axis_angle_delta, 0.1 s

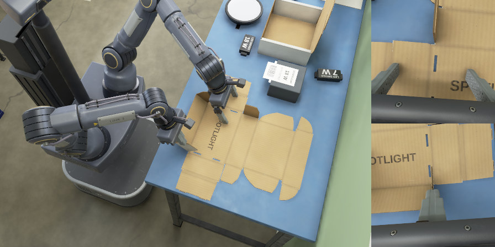R 457 -107 82, 34 0 -94, 0 -100 0, 0. L 559 106 17, 39 0 -92, 0 -100 0, 109. Base. Camera 676 -559 1197, -19 41 -89, 93 36 -3

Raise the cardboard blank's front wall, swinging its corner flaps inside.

right position: 2.5 -0.1 -0.3; rotation: 0.76 -0.03 -0.65 0.1
left position: -0.3 0.0 -1.4; rotation: 0.50 0.75 -0.43 2.3; gripper: 11.0
base: 0.0 0.0 0.0
